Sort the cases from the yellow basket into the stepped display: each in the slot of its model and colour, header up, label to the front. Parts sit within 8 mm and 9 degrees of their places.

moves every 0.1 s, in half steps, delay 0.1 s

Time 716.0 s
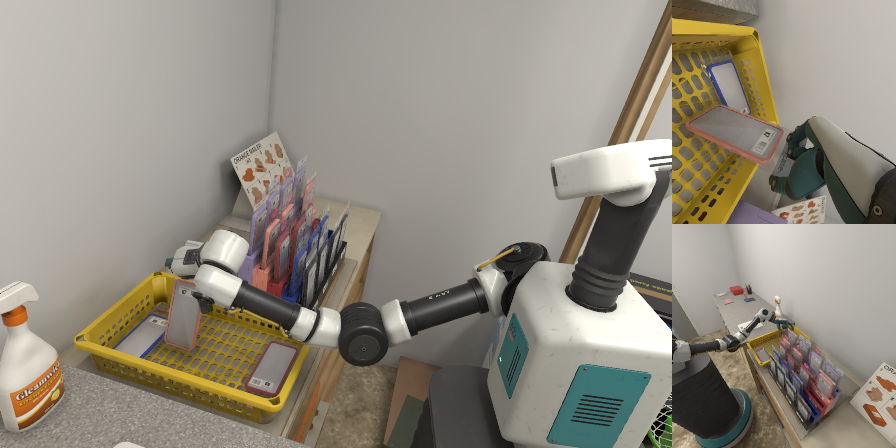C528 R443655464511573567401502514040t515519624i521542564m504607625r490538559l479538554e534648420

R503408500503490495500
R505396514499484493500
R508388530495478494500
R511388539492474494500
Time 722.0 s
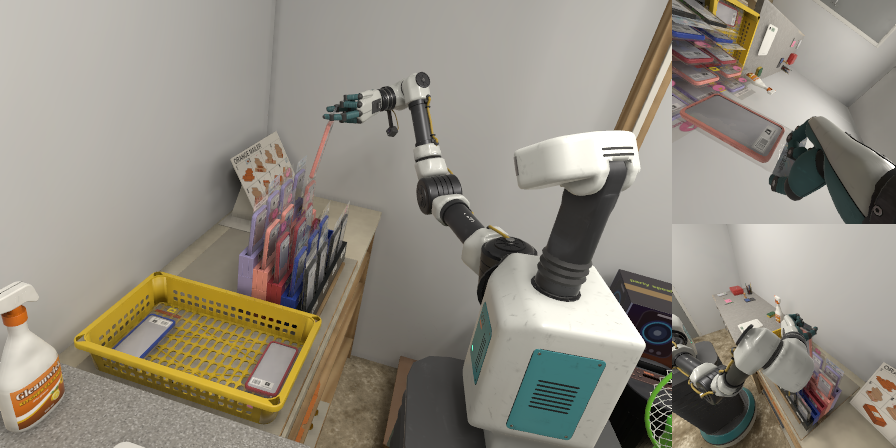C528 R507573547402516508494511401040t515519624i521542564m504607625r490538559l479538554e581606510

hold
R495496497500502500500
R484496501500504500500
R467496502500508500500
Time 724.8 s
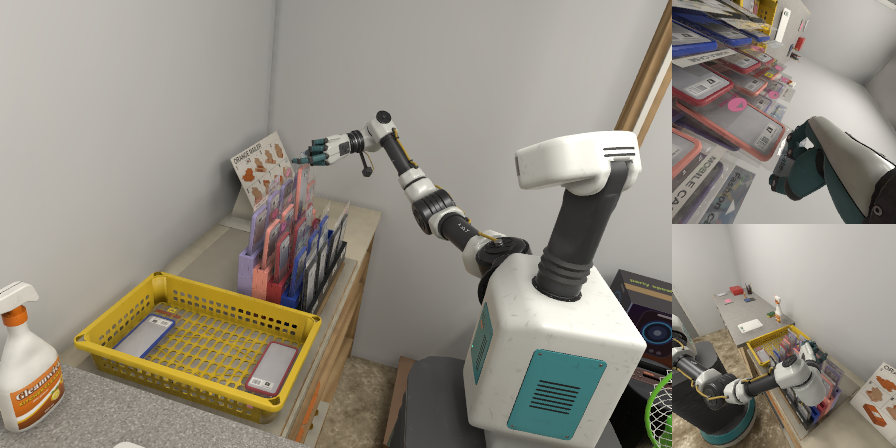C528 R492611556405526517483501401040t515519624i521542564m504607625r490538559l479538554e581618509

R503508495
hold
R503498495
hold
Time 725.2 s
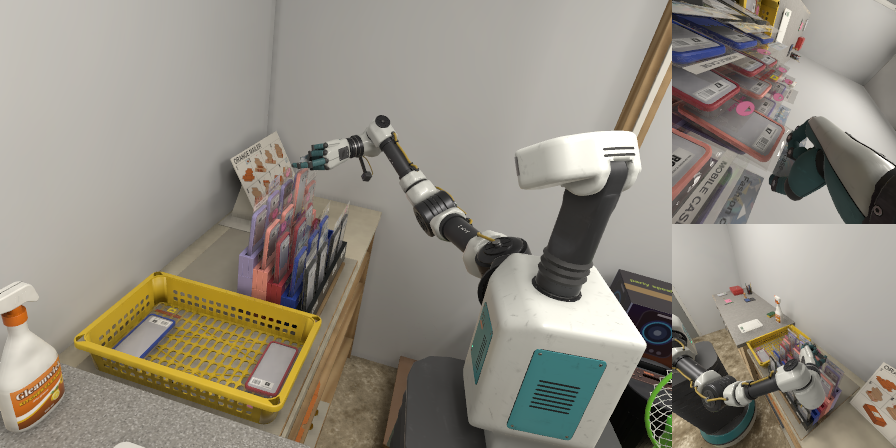C528 R492613556405526517483501401040t515519624i521542564m504607625r490538559l479538554e583619509

hold
hold
hold
R503498495500498500500
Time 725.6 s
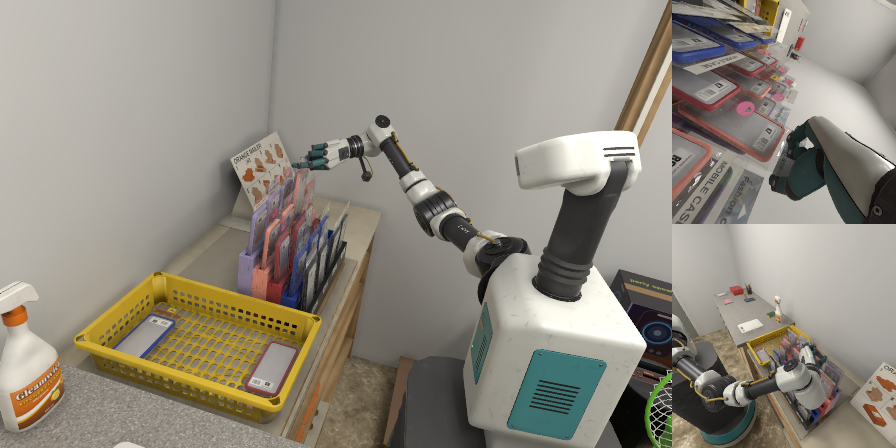C528 R492613556405526517483501401040t515519624i521542564m504607625r490538559l479538554e583619509

R503502495
R503506495500500500500
R503510495
R503508495
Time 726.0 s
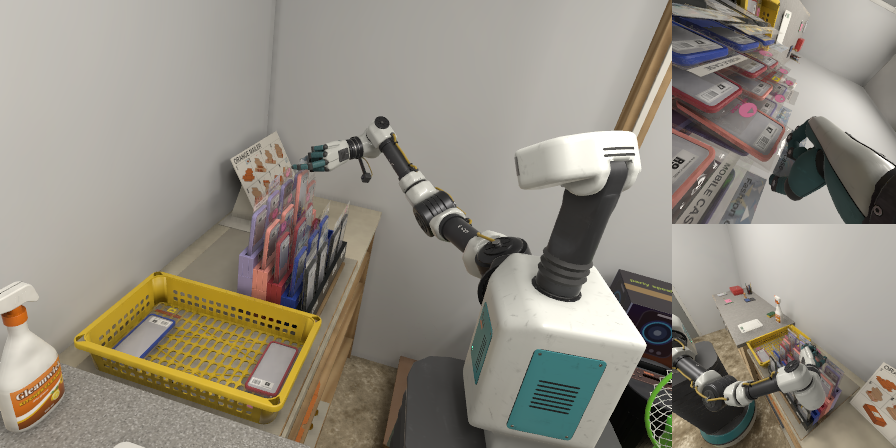C528 R492615556405526516483500401040t515519624i521542564m504607625r490538559l479538554e583619509

R503508497
R504504502
R504504499503500500500
R502504493506500497500
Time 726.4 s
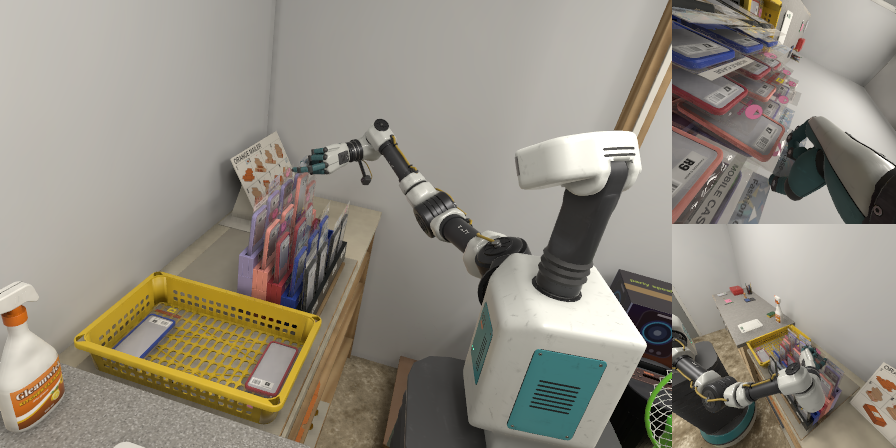C528 R492617557405526516483501401040t515519624i521542564m504607625r490538559l479538554e583620509

R501504489506500497500
R501502486507500499500
R499504484507500499500
R499504484
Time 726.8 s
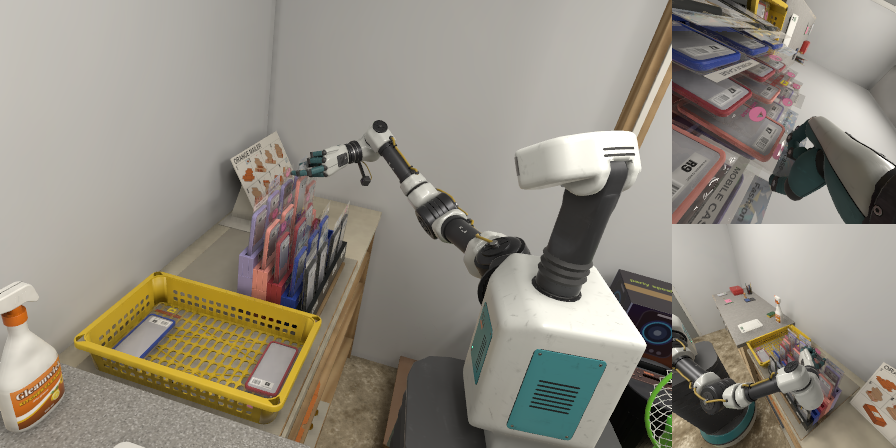C528 R492618556405527517483505402040t515519624i521542564m504607625r490538559l479538554e585621509

R499502484504500499500
R501504486504500499500
R499504487504500499500
R499506490
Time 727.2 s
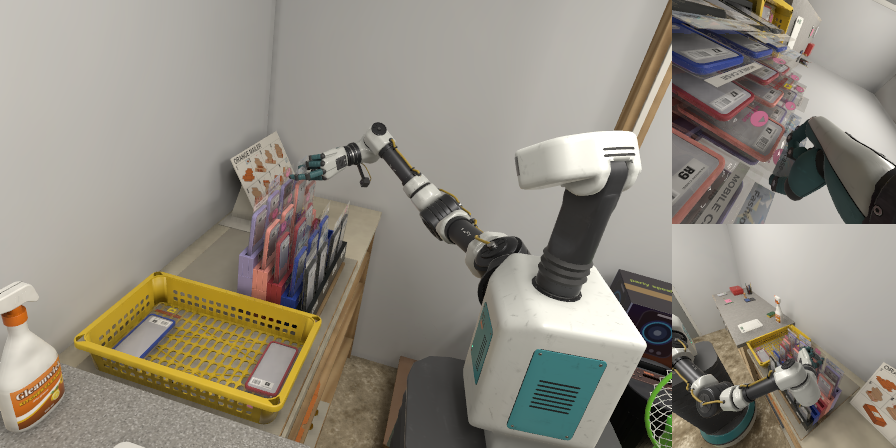C528 R491620553405527518484508402040t515519624i521542564m504607625r490538559l479538554e588621510

R499506490503500500500
R503508492502500496500
R505506493499500493500
R507504493496500490500
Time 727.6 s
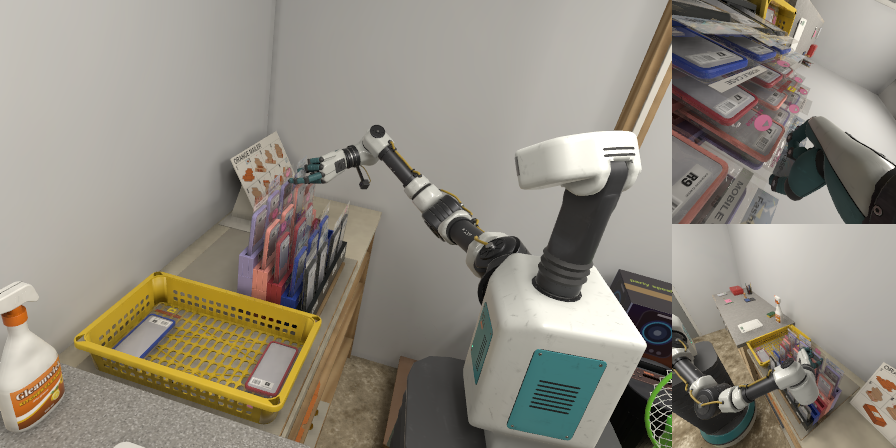C528 R491622553406529519484510402040t515519624i521542564m504607625r490538559l479538554e590622510

R506504495496500490500
R509504495499500490500
R509506495499500490500
R510506493498500491500
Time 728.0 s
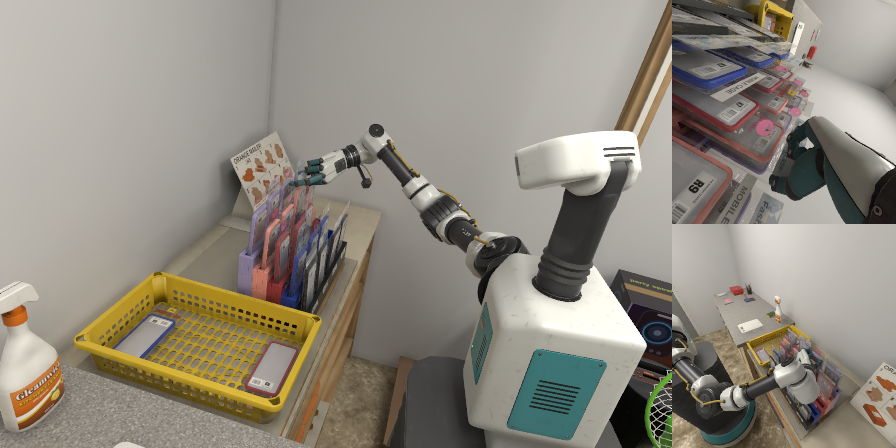C528 R492624552408535518484509402040t515519624i521542564m504607625r490538559l479538554e588622510

R510504493498502491500
R510504493498502491500
R507504496498500491500
R504506496498500491500
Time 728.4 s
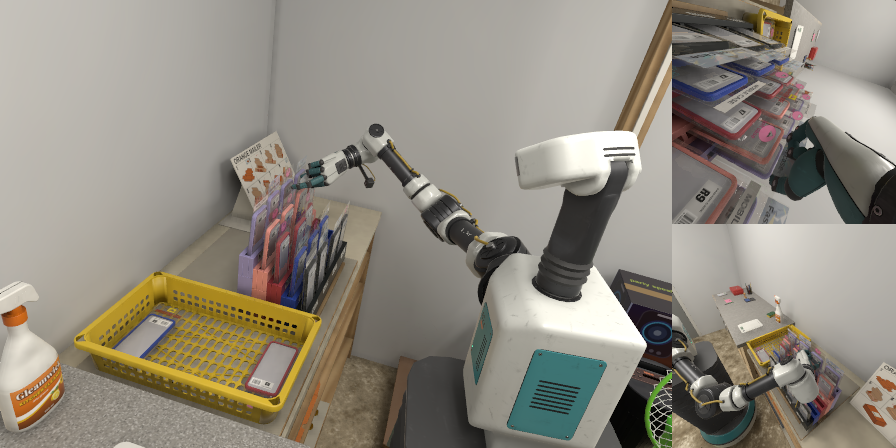C528 R494626552411541518484508402040t514519624i521542564m504607625r490538559l479538554e589622510

R500508494498500489500
R499508496498500489500
R497508497498500491500
R497506497499500493500
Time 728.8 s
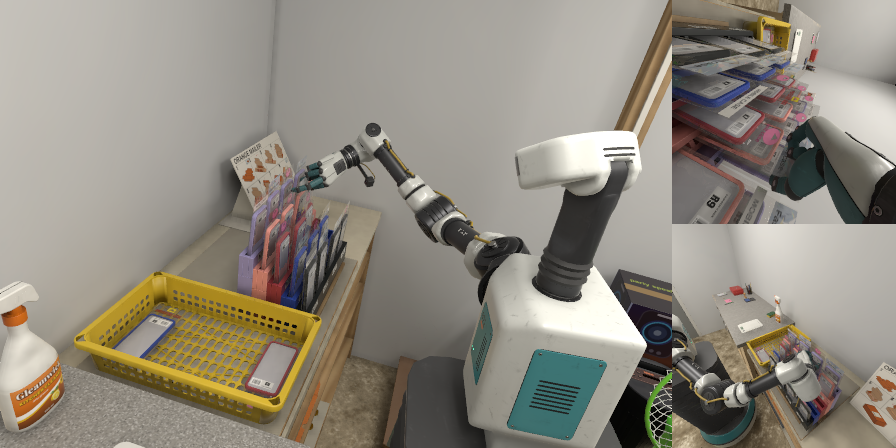C528 R493628552414548517485508401040t514519624i521542564m504607625r490538559l479538554e585623509

R497506497497500494500
R497506497
R497508497
R499506496
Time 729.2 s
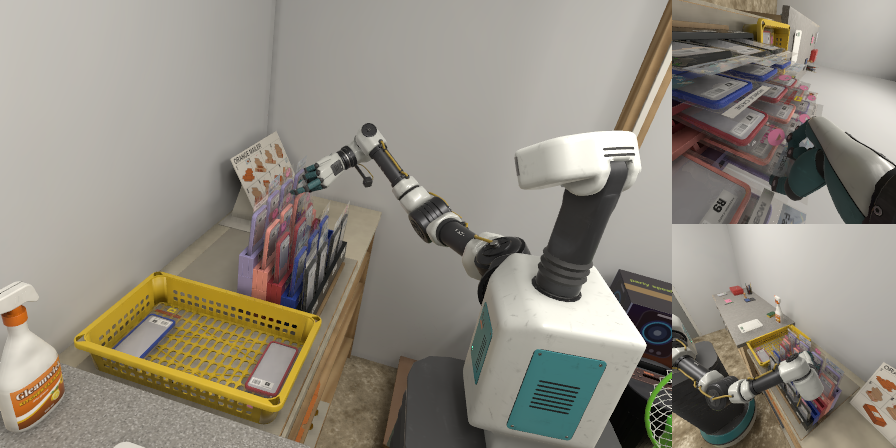C528 R492631552415551516485507401040t514519624i521542564m504607625r490538559l479538554e581623508

R502504496
R504504496
R502496496t501495500
Rt503492500
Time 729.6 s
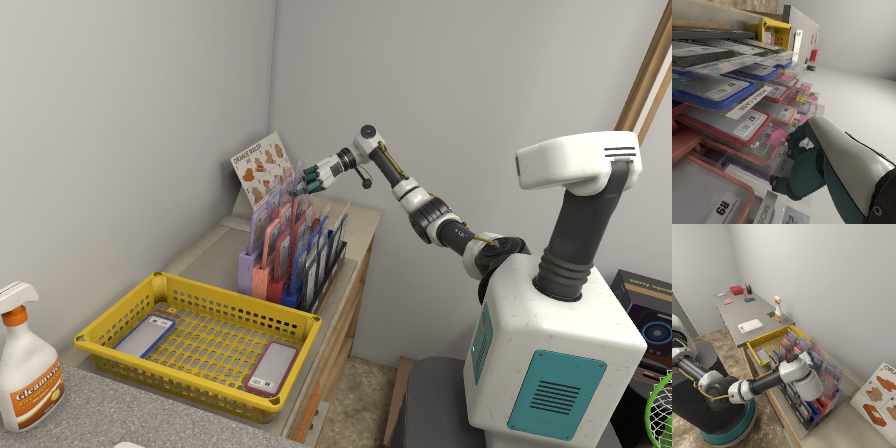C528 R492632552415551516485507401040t514519624i521542563m503607625r490538559l479538554e581624508

Rt504490500
Rt503494501
Rt501500501m500497500
Rt499507501m500496500
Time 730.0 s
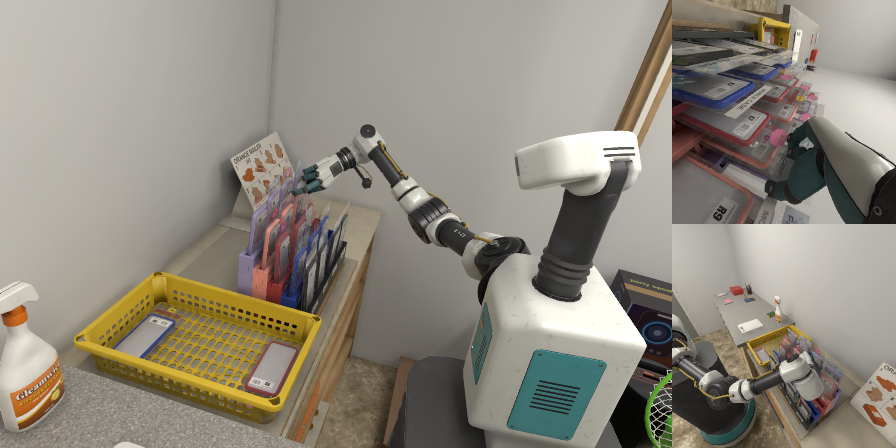C528 R492631552415551516485507401048t517509625i521542563m504601626r490538559l479538554e580624508

Rt498494500m500505500
Rt497488500m500506500
Rt498484499i500500501m501506500
Rt499488498m500503500
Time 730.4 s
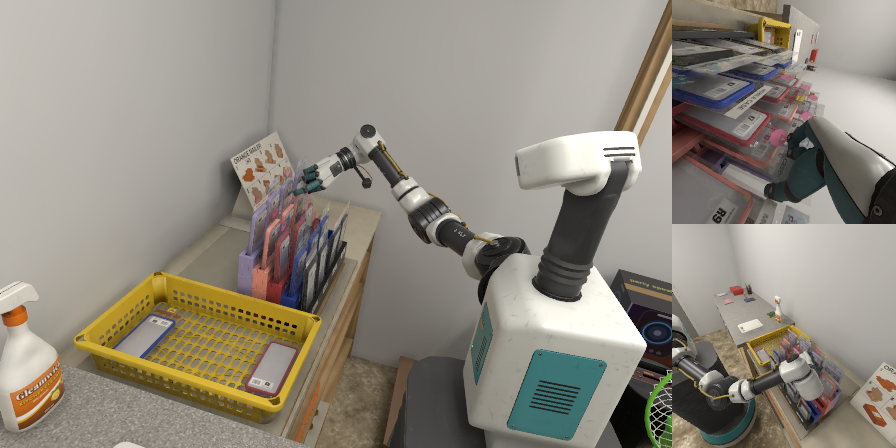C528 R492631552415551516485507401056t515502625i521542563m504606626r490538559l479538554e580624508

Rt500496499m500499500
Rt501501499
Rt502503500i499501499
Rt503503500
Rt502503500
Rt500499500i500500499
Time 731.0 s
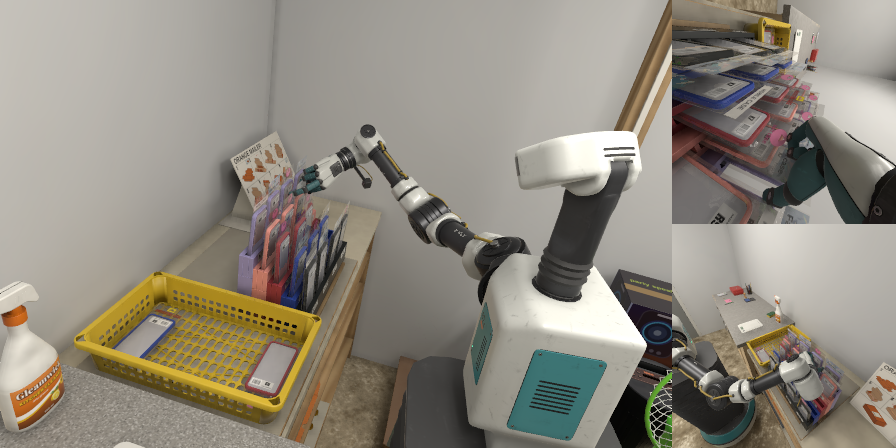C528 R492631552415551516485507401059t517500624i520543563m504606626r490538559l479538554e580624508

Rt499498500i501499499
Ri501499500
Rt499499500i501498501
Ri501499502
R506486495i501499502
R510470493i500501502
R519450491i499501500
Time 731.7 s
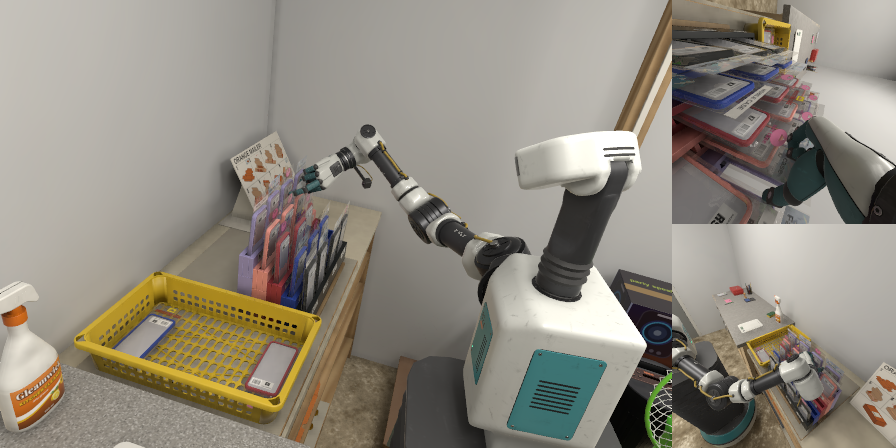C528 R492631552415551516485507401060t516499624i521541564m504606626r490538559l479538554e580624508

R529434487i499501499
R536426486
R536424486
R522434491t499501500
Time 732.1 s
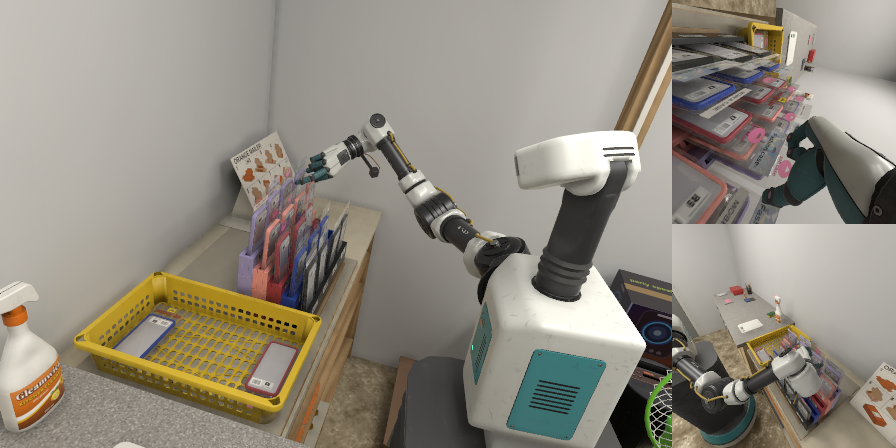C528 R497620551415551516485507401060t516499624i521542564m504606626r490538559l479538554e584620509

R497448497m500500499
R485468498m500501499
R487484498t500501500
hold
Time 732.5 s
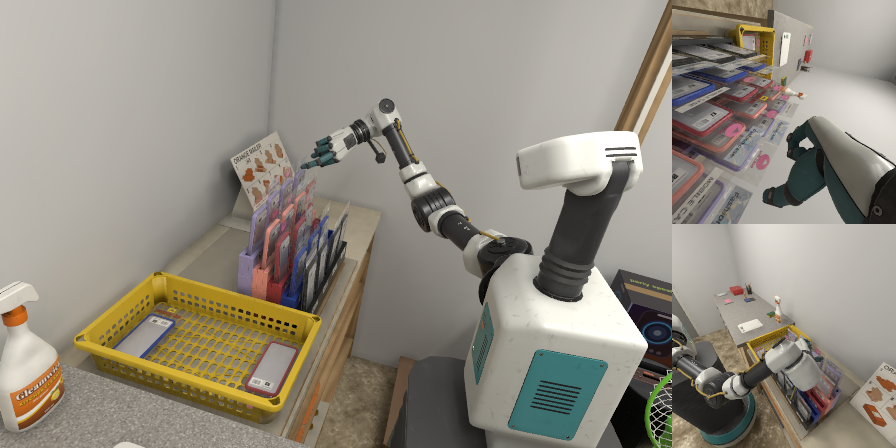C528 R498609550415551516485507401059t515499624i521542564m504605626r490538559l479538554e579616509

R504496496
hold
hold
B500500501
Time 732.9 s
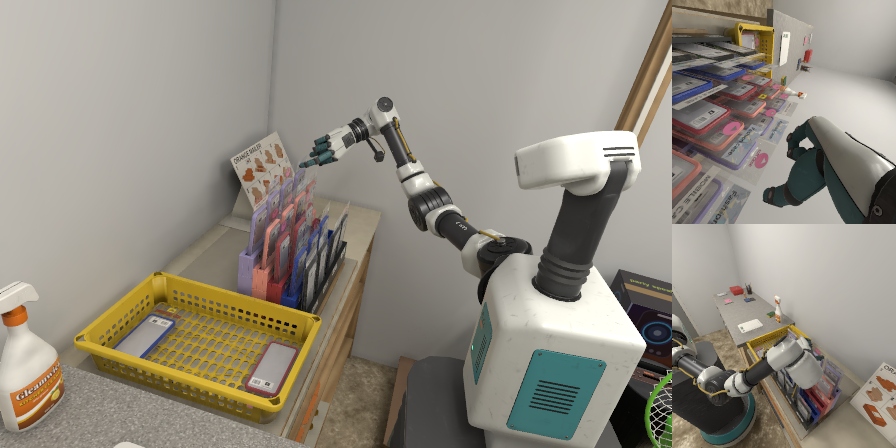C528 R498609550415551516485507401059t515500624i521542564m504606625r490538559l479538554e578616509

B500500511
B500499525
B500499536
B500499533
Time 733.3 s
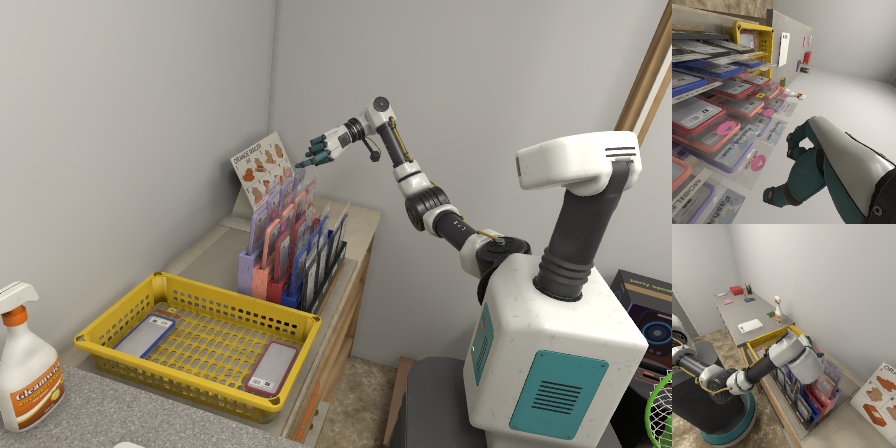C528 R493609547415551514488507401059t515500624i521542564m504606625r490538559l479538554e574616508

B500499519
hold
hold
hold
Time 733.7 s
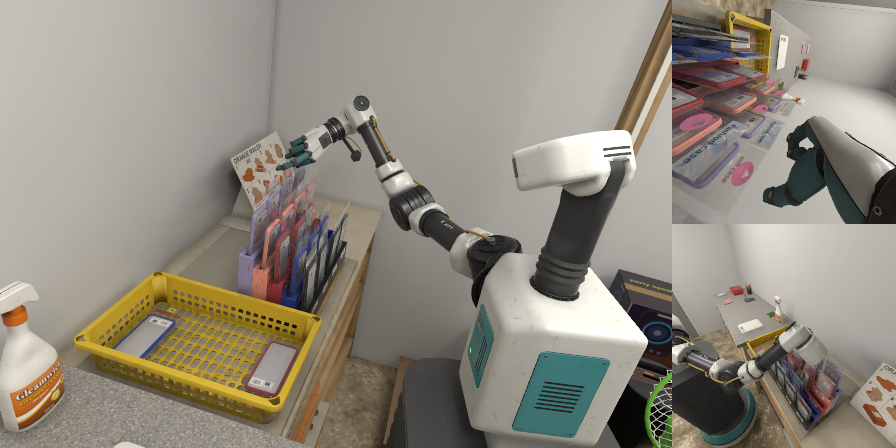C528 R482609541414551508494507400059t515500624i521542564m504606625r490538559l479538554e567616507

hold
hold
hold
hold
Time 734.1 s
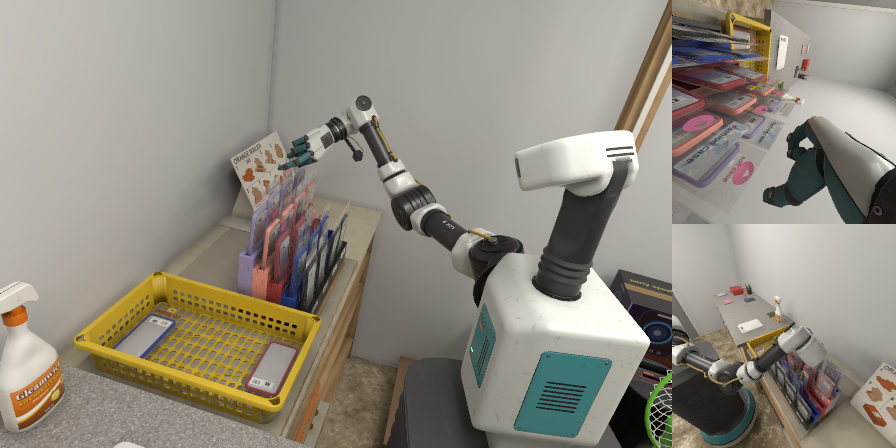C528 R483609541414551508494507400059t515500624i521542564m504606625r490538559l479538554e567616507

hold
R491496490497506497500
R474494483493512493500
R455496476489518488500
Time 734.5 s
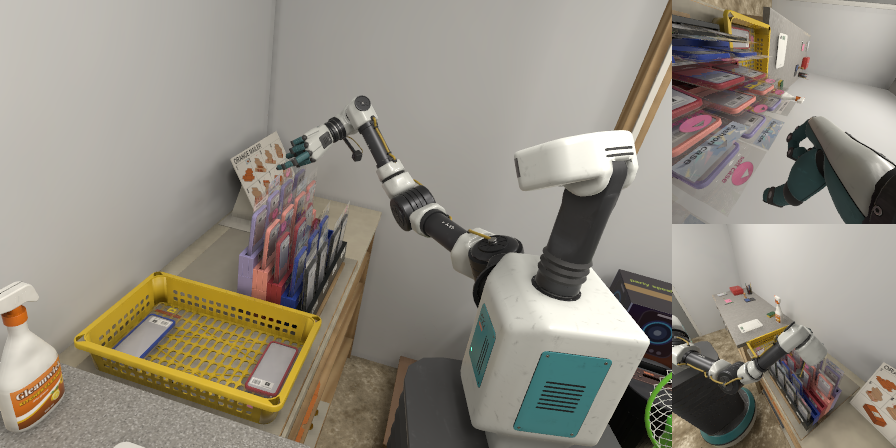C528 R481609541415552510492506400059t515500624i521542564m504606625r490538559l479538554e567616507

R443498473487522485500
R438504467485526484500
R437508465485528481500
R438514464484530479500
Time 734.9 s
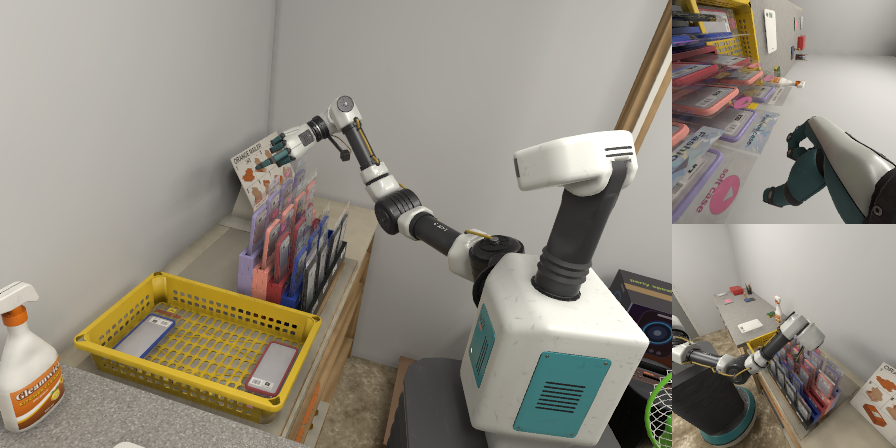C528 R470610536424562517476498403059t515500624i521542564m504606625r490538559l479538554e557618503

R440516463483530481500
R443520460484530482500
R446522460484530482500
R447524459484532485500
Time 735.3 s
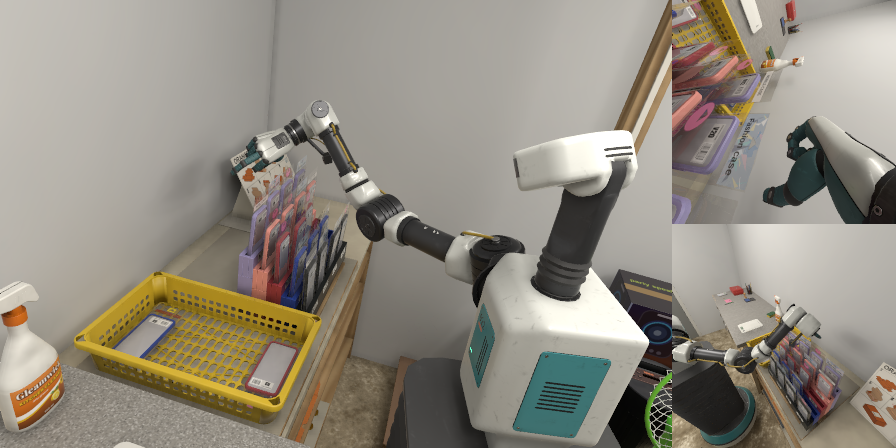C528 R458615529438575523456491410059t515500624i521542564m504606625r490538559l479538554e545620495

R447526459484532485500
R449528457485532484500
R452528455485532484500
R453528453484532485500
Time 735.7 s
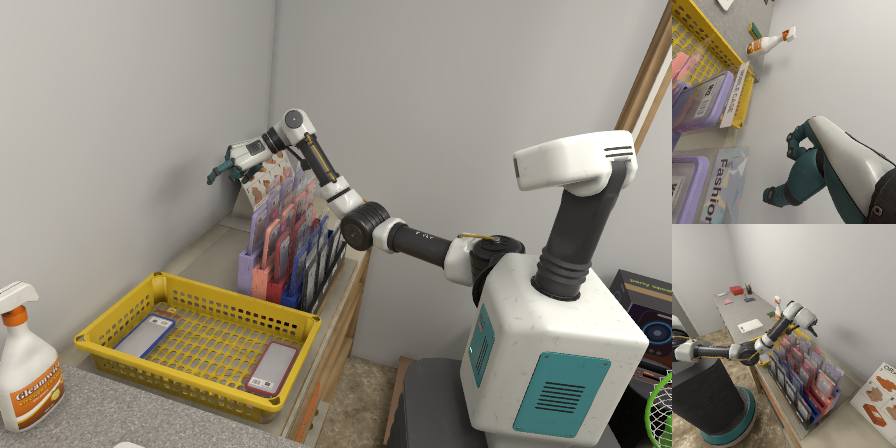C528 R447622521453584526436488424059t515500624i521542564m504606625r490538559l479538554e536623487

R454530455484532485500
R456530454485532486500
R457534452485532486500
R459536451485532486500
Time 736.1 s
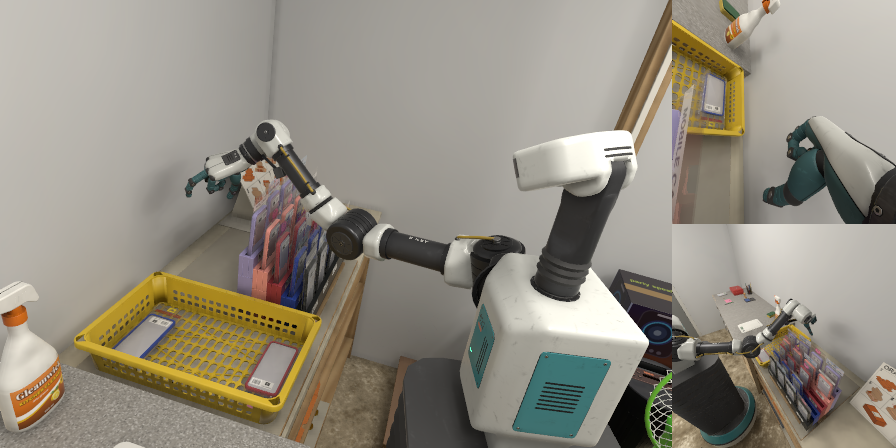C528 R438629513468591525420488442059t515500624i521542564m504606625r490538559l479538554e528624477

R462536451485534486500
R462540448487534488500
R463544447488534489500
R465548446488534489500
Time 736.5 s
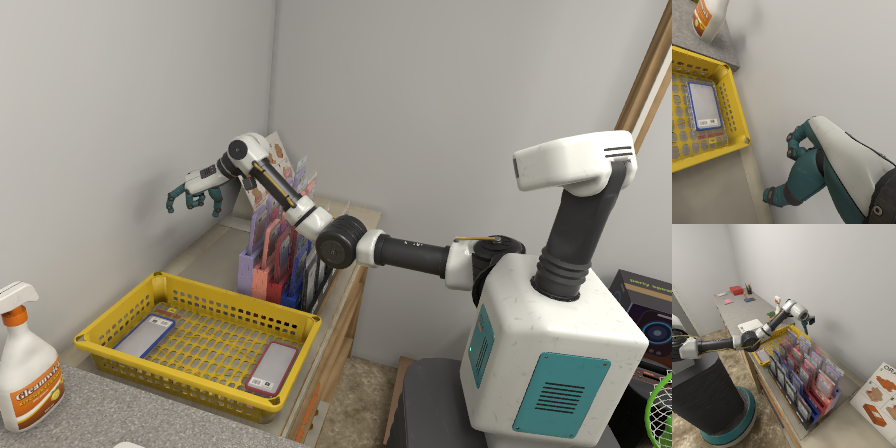C528 R430638503482596521407491464059t515500624i521542564m504606625r490538559l479538554e522624467

R469550447486536491500
R470552446486536491500
R473556446486536494500
R477558448488534495500
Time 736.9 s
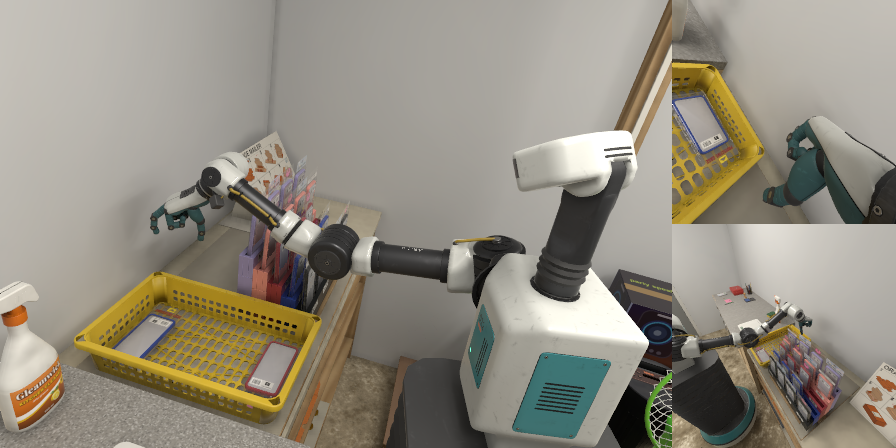C528 R423649492494599514401495489059t515500624i521542564m504606625r490538559l479538554e518625457

R483564448486536496500
R487564450486534496500
R490564453487532498500
R495554461489528499500
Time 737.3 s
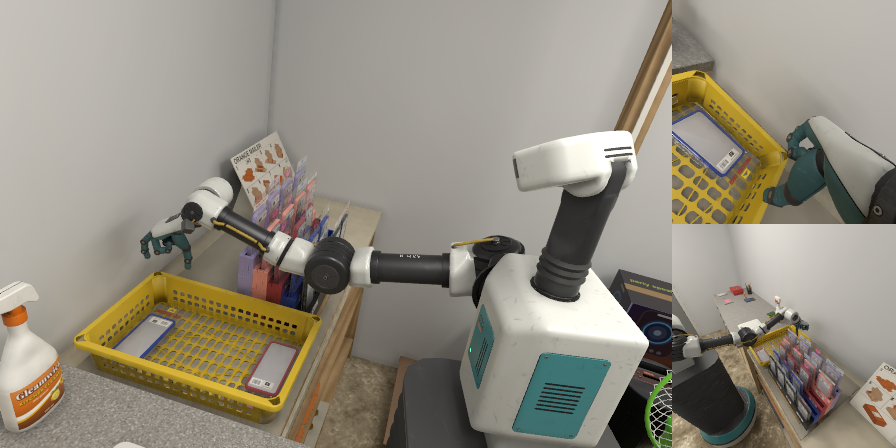C528 R419663482499600505401499513059t515500624i521542564m504606625r490538559l479538554e516629449

R497540470492522500500
R500522482
R502506490500504500500
hold
